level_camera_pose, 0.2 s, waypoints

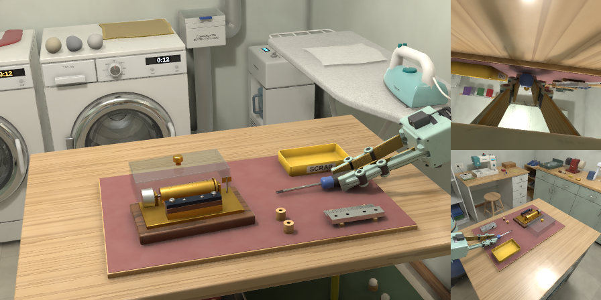R 245 613 1203, -92 36 -17, 18 0 -98, 30. Camera 652, -1 41 91, 100 3 0
R561653551408536483518500402030

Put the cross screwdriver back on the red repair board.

R561654551409537483519500402052
